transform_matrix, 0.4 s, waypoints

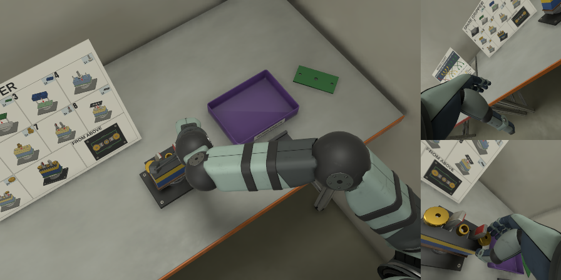R 600 -117 133, 0 -1 -100, 79 -62 1, 40, tips 12 13 104, 18 65 105, 3 65 105, -10 66 102. L 438 353 171, 0 0 -100, -100 0 0, 81, tips 13 10 103, 18 -89 104, 3 -89 105, -11 -90 102. Base. Camera 242 156 1039, 32 -31 -89, -76 -65 -5
right matrix: 0.617 0.787 0.003 0.600 0.787 -0.617 -0.006 -0.117 -0.003 0.006 -1.000 0.133; gripper: 0.040; thumb: 0.012 0.013 0.104; index: 0.018 0.065 0.105; middle: 0.003 0.065 0.105; ring: -0.010 0.066 0.102
left matrix: 0.000 -1.000 -0.002 0.438 -1.000 0.000 -0.002 0.353 0.002 0.002 -1.000 0.171; gripper: 0.081; thumb: 0.013 0.010 0.103; index: 0.018 -0.089 0.104; middle: 0.003 -0.089 0.105; ring: -0.011 -0.090 0.102
base: 0.000 0.000 0.000

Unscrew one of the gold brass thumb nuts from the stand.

right matrix: 0.617 0.787 0.002 0.597 0.787 -0.617 -0.006 -0.118 -0.003 0.005 -1.000 0.133; gripper: 0.039; middle: 0.004 0.065 0.105
left matrix: 0.000 -1.000 -0.002 0.438 -1.000 0.000 -0.003 0.353 0.003 0.002 -1.000 0.172
